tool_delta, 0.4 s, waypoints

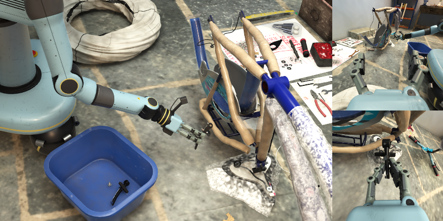R 192 1302 1173, 87 46 -18, 7 -48 -87, 9. L -182 1092 1875, 64 7 -76, -76 -7 -64, 104. Camera 1495, 3 70 71, 100 -5 0

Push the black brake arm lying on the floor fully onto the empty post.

R542509521500517450491 L500500500
